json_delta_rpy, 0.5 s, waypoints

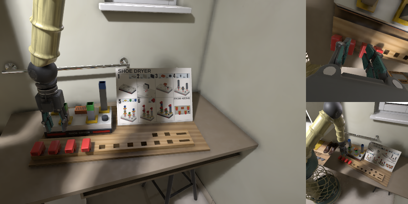R 523 -35 152, 1 0 -100, 48 -88 0, 44. Camera 72 -561 633, 83 24 -51, 32 -95 6

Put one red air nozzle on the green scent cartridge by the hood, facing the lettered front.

{"arm": {"position": {"x": -28.5, "y": 5.0, "z": -49.8}, "rotation": {"roll": 0.0, "pitch": 0.2, "yaw": 0.1}}}
